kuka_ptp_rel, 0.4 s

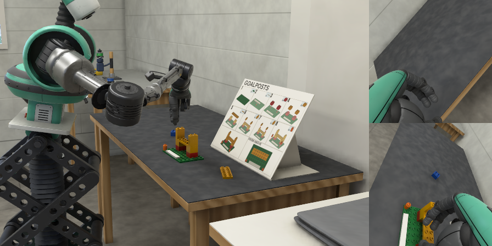R joints 68 48 -61 115 89 -67 -26, 428 -48 148, -1 2 -100, 10 99 2, 22, tips 15 28 124, 24 65 125, 6 65 125, -10 41 64, -22 39 58. L joints -39 22 87 102 86 -91 -58, 99 628 105, -1 1 -100, -100 4 1, 22, tips 15 -28 124, 23 -65 125, 6 -66 125, -10 -40 66, -22 -39 60. Torso joints 208. Base. Camera 227 -1587 499, 15 96 -23, 99 -15 0

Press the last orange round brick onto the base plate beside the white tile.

R: PTP_REL {A1 -3.79, A2 13.92, A3 3.55, A4 6.61, A5 -8.14, A6 6.05, A7 19.13}
R: GRIP(22.5)
R: SET_ring({ring_x 0.0, ring_y -0.6, ring_z 1.1})
R: SET_little({little_x 0.8, little_y -0.4, little_z 0.9})
L: GRIP(21.7)
